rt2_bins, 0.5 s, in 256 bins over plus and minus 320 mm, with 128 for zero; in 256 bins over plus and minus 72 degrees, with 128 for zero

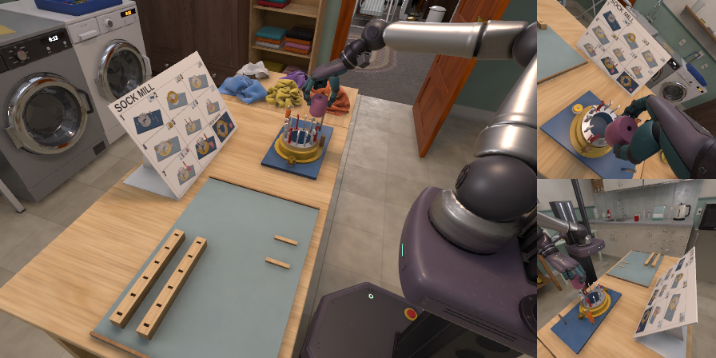R 478 -324 197, 0 1 -100, 97 25 1, 47, tips 15 14 124, 24 76 126, 6 76 125, -10 42 56, -22 41 51. Base. Camera 286 516 624, 28 -69 -67, -90 -43 7

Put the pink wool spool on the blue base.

0 129 87 113 128 128 117 169 128 128 128 128 128 128 128 128 128 128 129 128 128 128 128 128 128 128
